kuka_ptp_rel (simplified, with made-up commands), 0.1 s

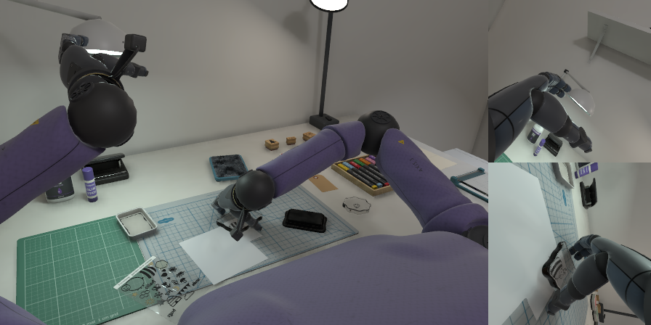R joints 136 13 -102 113 59 -95 67, 608 -49 21, 25 -49 -84, 92 38 5, 83, tips 17 -11 104, 26 92 107, 7 92 107. L joints 134 48 -49 127 44 -92 130, 576 194 405, 77 -62 -15, -63 -72 -29, 83, tips 17 11 104, 26 -92 107, 7 -92 107. Torso joints 36. Camera -45 285 535, 79 -41 -45, -46 -89 2

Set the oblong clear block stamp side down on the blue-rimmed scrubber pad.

R: GRIP(64.4)
R: SET_thumb({thumb_x 0.0, thumb_y 3.6, thumb_z 0.2})
R: SET_index({index_x 0.0, index_y -3.6, index_z 0.0})
R: SET_middle({middle_x 0.0, middle_y -3.6, middle_z 0.0})
